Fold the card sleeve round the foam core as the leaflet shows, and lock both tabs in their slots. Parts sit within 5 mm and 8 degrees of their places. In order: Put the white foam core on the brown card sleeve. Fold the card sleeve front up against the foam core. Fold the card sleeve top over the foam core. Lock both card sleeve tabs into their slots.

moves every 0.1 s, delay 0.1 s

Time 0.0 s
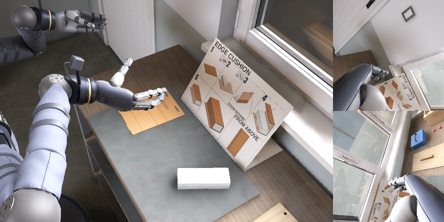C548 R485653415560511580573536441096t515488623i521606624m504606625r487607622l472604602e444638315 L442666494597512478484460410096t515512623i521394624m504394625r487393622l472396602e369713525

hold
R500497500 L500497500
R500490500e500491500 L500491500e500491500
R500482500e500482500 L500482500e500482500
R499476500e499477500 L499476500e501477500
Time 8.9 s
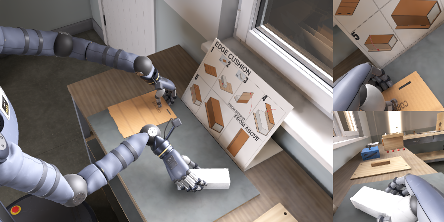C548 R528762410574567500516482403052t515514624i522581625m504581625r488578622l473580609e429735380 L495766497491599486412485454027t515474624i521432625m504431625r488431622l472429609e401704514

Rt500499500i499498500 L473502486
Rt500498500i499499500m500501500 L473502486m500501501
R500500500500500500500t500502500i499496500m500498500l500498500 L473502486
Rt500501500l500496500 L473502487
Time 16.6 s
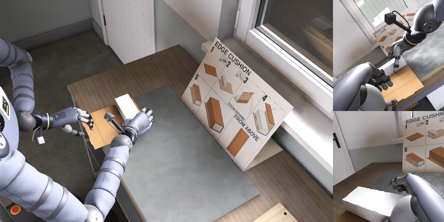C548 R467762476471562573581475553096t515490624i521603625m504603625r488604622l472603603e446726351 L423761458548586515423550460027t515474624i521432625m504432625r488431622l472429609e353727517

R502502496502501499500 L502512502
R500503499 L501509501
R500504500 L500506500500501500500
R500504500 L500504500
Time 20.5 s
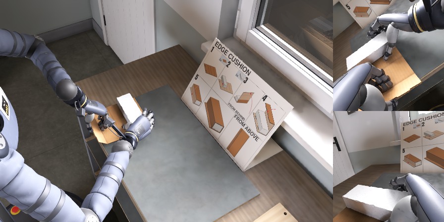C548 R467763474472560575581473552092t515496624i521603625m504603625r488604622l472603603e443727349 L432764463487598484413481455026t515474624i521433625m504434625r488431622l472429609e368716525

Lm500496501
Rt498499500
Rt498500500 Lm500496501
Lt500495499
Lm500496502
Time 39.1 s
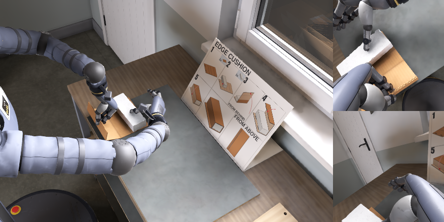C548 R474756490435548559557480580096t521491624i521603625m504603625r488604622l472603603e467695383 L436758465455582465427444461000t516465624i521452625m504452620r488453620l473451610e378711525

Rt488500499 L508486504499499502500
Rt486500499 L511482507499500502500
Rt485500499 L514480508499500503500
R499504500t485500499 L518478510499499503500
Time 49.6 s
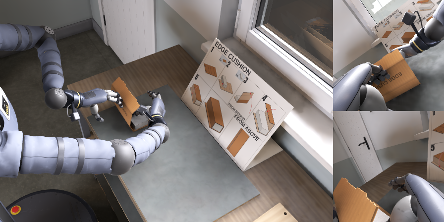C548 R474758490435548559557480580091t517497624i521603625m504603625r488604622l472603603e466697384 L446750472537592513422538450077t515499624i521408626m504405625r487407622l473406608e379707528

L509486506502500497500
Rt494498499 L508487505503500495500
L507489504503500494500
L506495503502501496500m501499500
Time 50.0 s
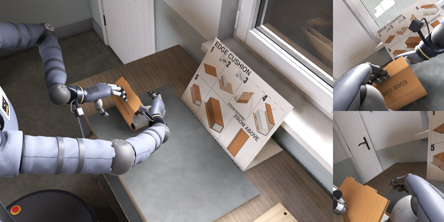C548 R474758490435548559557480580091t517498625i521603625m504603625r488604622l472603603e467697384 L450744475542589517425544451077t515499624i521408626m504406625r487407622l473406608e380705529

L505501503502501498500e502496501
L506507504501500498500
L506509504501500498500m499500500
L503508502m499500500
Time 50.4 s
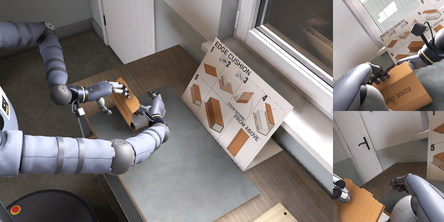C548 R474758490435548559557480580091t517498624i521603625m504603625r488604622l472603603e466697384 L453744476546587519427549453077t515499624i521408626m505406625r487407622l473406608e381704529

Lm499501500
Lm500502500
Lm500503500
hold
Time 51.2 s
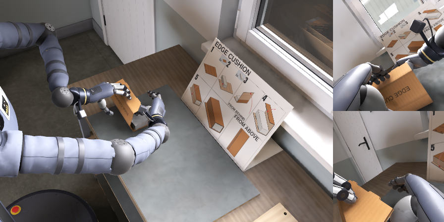C548 R474758490435548559557480580091t517498624i521603625m504603625r488604622l472603603e466697384 L454745477547586520427551454077t515499624i521408626m504406625r487407622l473406608e380705529

hold
hold
Rt494498499
hold
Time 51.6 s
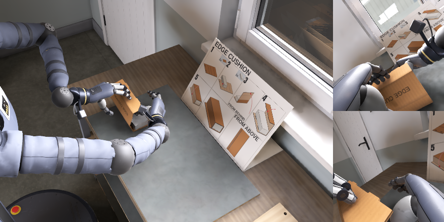C548 R474758490435548559557480580091t517498624i521603625m504603625r488604622l472603603e466697384 L454745477547586520427551454077t515499624i521408626m504407625r487407622l473406608e380705529

hold
hold
hold
Rt494498499
Lm500503500
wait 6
Lm499503501
hold
hold
hold
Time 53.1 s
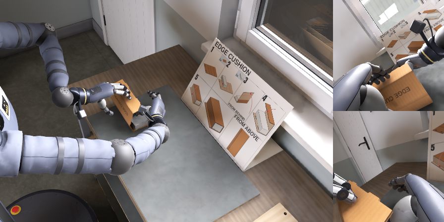C548 R474758490435548559557480580091t517497624i521603625m504603625r488604622l472603603e466697384 L454745477547586520427551454076t515499624i521408626m504408626r487407622l473406608e380705529

hold
Lm499502500
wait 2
Lm500502500
hold
R500503500
hold
Lm500501500
hold
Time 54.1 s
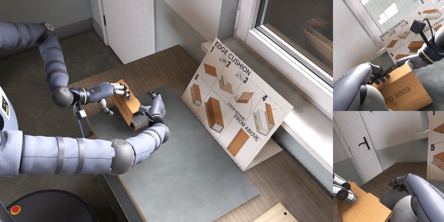C548 R474758490435548559557480580091t517497624i521603625m504603625r488604622l472603603e466697384 L454745477547586520427551454076t515499624i521408626m504408625r487407622l473406608e380705529

hold
hold
hold
Lm500501500
hold
hold
hold
Lm500501500
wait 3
Lm500501501
hold
hold
R500497501 Lm500501500
R500492501t493498500
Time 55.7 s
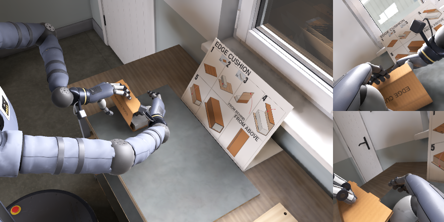C548 R474758490435549559557480580091t517497624i521603625m504603625r488604622l472603603e466697384 L454745477547586520427551454077t515499624i521408626m504407626r487407622l473406608e380705529

R502487501t495499500 L500502501499501500500
R506485499t501497501 L500502502
R518487487499500499500t504496500 L501504503500501500500
R530492474t504496500 L504506504501501499500
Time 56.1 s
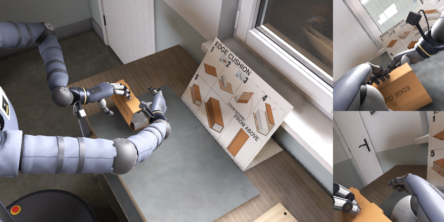C548 R476753490436549559557479580095t512493624i521603625m504603625r488604622l472603603e468693382 L454746477548586519427551455077t515499624i521408626m505406625r487407622l473406608e380704530

R537493466499502499500 L508510505501501499500m499503500
R536493466498503499500 L511513507501501499500
R524489478497502499500 L509514506499501501500
R509487491497502499500 L506512505498500503500
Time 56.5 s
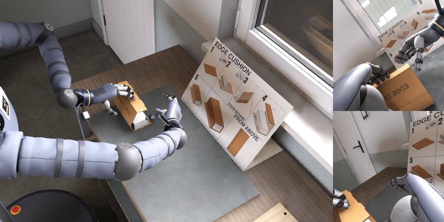C548 R491749476438552559559480578096t515490624i521603625m504603625r488604622l472603603e472688375 L458749479550585520427553457078t515499624i521407625m504406625r487407622l473406608e379705530

R501487500498502498500 L504511504497500505500m500504500
R497489504498502498500 L504510503496500507500m500505500e503495502
R491491510498502499500 L505508504495500508500i499502500e504493503
R487494514498502499500 L507507505494500509500m500505501e504493503
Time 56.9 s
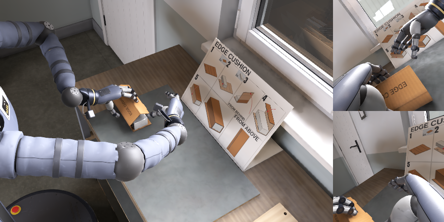C548 R491744477441555559561482577096t515490624i521603625m504603625r488604622l472603603e474682371 L459753481543589516423545455078t515499624i521406625m504406625r487406622l473406608e380704530

R490497511 L509506506494500511500e505491503
L510503507494500511500
L507501504496500507500
hold
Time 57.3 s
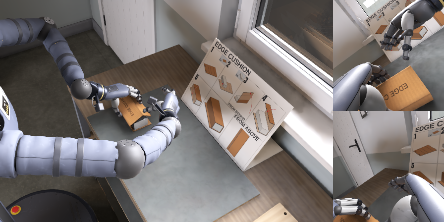C548 R488743480443557559562482577096t515490624i521603625m504603625r488604622l472603603e474681371 L463755483530595508418530451076t515500624i521408625m504409626r487407622l473406608e381700532

Li500499500m500501500
Lt500499500
hold
Lm500501500
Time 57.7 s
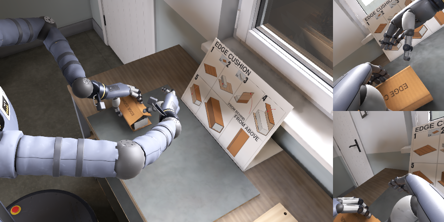C548 R488743480443557559562482577096t515490624i521603625m504603625r488604622l472603603e474681371 L463755483529595508418529451077t515500624i521407625m504409626r487407622l473406608e382699532

R500501500 Lt500498500m500500499
hold
hold
Lm500500501
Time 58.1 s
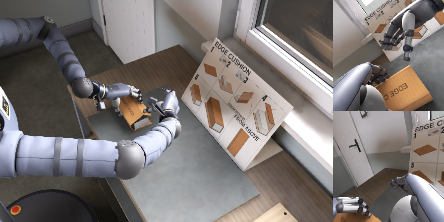C548 R488743480443556559562482577096t515490624i521603625m504603625r488604622l472603603e474681371 L463755483529595508418529451077t515499624i521407625m504408624r487407622l473406608e382699532

hold
hold
R498501503500501500500 L501505501496500506500t500495500i500502500m500502500r500506500l500505502
R496503507 L502508501494500511500t500491501i500505501m500503500
R495507510 L502508501493500512500r500501500
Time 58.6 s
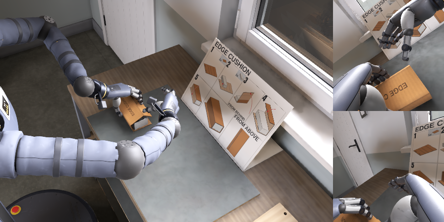C548 R487743481443557560562482576096t515490624i521603625m504603625r488604622l472603603e474681371 L463757483524597504416523450075t515498624i521407625m504407625r488409622l473409609e382699532

R495511511 L501509501493500511500t500491500i500505500m500504500l500502500
R496514509 L501509501494500510500t500491500i500505500r500501500
R498515505 L502508501494500510500t500491500i500506500m500504500
R499512503500501500500 L502508502494500510500t500491500r500501500e506493500
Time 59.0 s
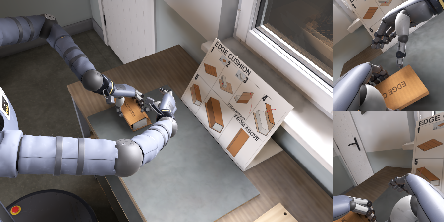C548 R485749485443556560562482576096t515490624i521603625m504603625r488604622l472603603e473685375 L463760483508600495414505449071t515494624i521409625m504408625r487409622l473412609e384697532

R500509501 L503507502495500509500t500495500i500504500m500503500
R500507500 L504507503496500509500t500497500i500502500m500502500
R500507500 L504506503496500508500t500499500i500501500m500501500
R500507500 Lt500498500
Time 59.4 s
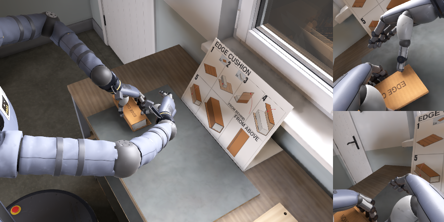C548 R485752485444557560563482576096t515490624i521603625m504603625r488604622l472603603e471688377 L464762484495599487414489450071t515496624i521410625m504409625r487409622l473412609e386695532

R500506500 L501503502t500498500i500500501
R500504500 Lm500500501
L500502501500500501500t500497501
Rt496500500
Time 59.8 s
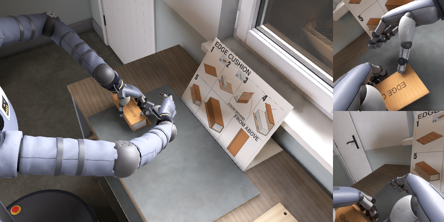C548 R485754485443556560563483576096t518490624i521603625m504603625r488604622l472603603e471690378 L464762484493599486415487450074t515498624i521409626m504408625r487409622l473412609e387694532

Rt495501500 Lt500493501i500502500m500502500
Rt494501500 L501502501500500500500t501486500i500506500m500504500r500501500
R500503500 Lt501473498i500513500m500508499r500503500
Rt494501500 Lt501472498i500513500
Rt493500499 L500503501t501472497i500515499m501510499r500504500l500501500
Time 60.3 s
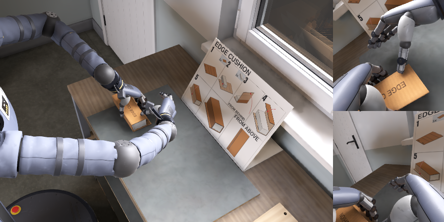C548 R485754485443556560563483576096t518491624i521603625m504603625r488604622l472603603e471690378 L464762484492599486415486450071t515495624i521410626m504409625r487409622l473412609e387694531

Lt502472497i500516499r500505500
R498505501t492499499 Lt502472497m500509500r500505500l500501500
Rt492499499 L502502502t502470495i499518499m500512499r500506500l500504500
R499506500 Lt502472496i499516499m500511499
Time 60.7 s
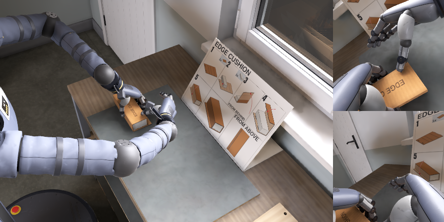C548 R485754485443556560563483576096t517491624i521603625m504603625r488604622l472603603e471689378 L464763484492599485415486450063t515491624i521413625m504412625r487412622l473413609e387694531

Rt491499498 Lt502476497i500513499m500509499
Lt502479498i500511500m500507500r500504500
Lt502482499i500509500m500506500r500503500
Rt489499498 Lt501483499i500508500m500505500
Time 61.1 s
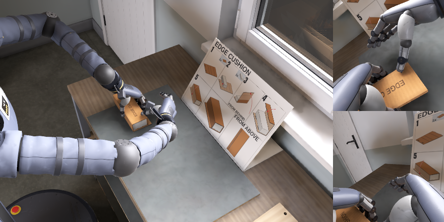C548 R485754485443556560563484576096t518491624i521603625m504603625r488604622l472603603e471689378 L464763484492599485414486450063t515492624i521414625m504413625r487413622l473416609e387694531

Rt490499498 Lt501484499i500507500
R499505500t491501499 Lt501488500i500505500m500504500r500502500
R499502500t493503500 Lt500496500i500502500m500501500r500501500l500501500
R499499500t489505500 Lt500501500i500499500m500499500r500499500l500499500
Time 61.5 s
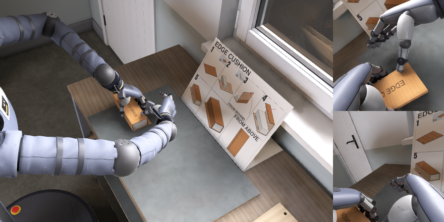C548 R485754485443556560563484576096t517491623i521603625m504603625r488604622l472603603e471689378 L464763484492599485414486450064t515493624i521414626m504413626r487413622l473416609e387694531

R500496500t496504500 Lt500502500i500498500m500498500r500497500l500497500
R501494499t494503500 Lt500502500i500496500m500496500r500496500
R501494499t501501500 Lt500503500i500495500m500495500r500495500
R500495500t502497501 L500500500t500505500r500495500l500494499
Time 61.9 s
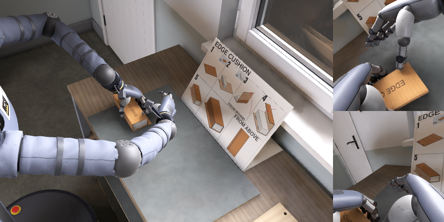C548 R485752485443557560563483576093t511495623i521603625m504603625r488604622l472603603e471688377 L464763484492599486415486450070t515496624i521410626m504410626r487410622l473413609e387695531

R500497500t503496501 Lt500504500r500497500
Li500499500
Rt502498500 Ll500497499
Li500499500
R500499500 L500499500t500504500i500495500m500495500r500496500l500495498
R501495498 L500493500t500508500i500494500m500491500r500491500l500494497
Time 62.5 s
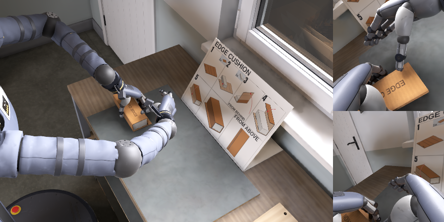C548 R485751485444556560563482576096t515490624i521603625m504603625r488604622l472603603e472688376 L464763484492599486415486450078t515500624i521407626m504407626r487406622l472405607e387695531

R503490494 L500485500i500494500
R508484486 L498471502i500496500
R513480477 L496459505e497479511
R516478471 L493455512i500499500e492474515
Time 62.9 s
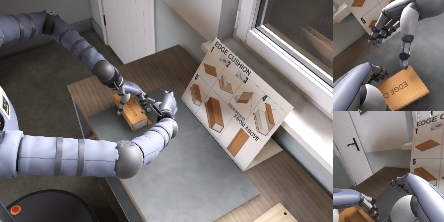C548 R487747483444556560563482576096t515490624i521603625m504603625r488604622l472603603e473684373 L464756485492599486415486450094t515508624i521399626m504399626r487398622l473401605e387692533

R516480470 L490457518
R515484474 L487467522l499498499
R511488479 L487480522
R508492486 L490490517
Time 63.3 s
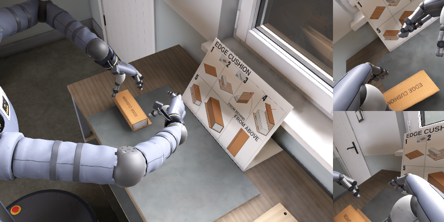C548 R494738470444557560563482575096t515490624i521603625m504603625r488604622l472603603e476676363 L460739492493599486415486450095t515508624i521398626m504398626r487398622l473401605e381682539

R505496492 L494495511
R503498496
L500500502
hold
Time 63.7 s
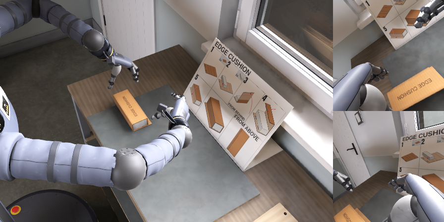C548 R497736466444557560563482576096t515490624i521603625m504603625r488604622l472603603e476674360 L457736497492599486415486450095t515508624i521398626m504398626r487398622l472400605e375680542

hold
hold
hold
hold
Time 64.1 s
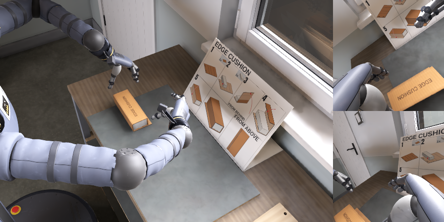C548 R497736466444556560563482576096t515490624i521603625m504603625r488604622l472603603e476674360 L457736497492599486415486450095t515508624i521398626m504398626r487398622l472400605e375680542

hold
hold
hold
hold
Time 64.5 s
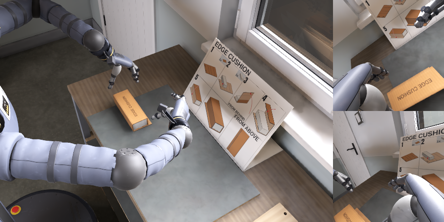C548 R497736466444556560563482576096t515490624i521603625m504603625r488604622l472603603e476674360 L457736497492599486415486450095t515508624i521398626m504398626r487398622l472400605e375680542

done
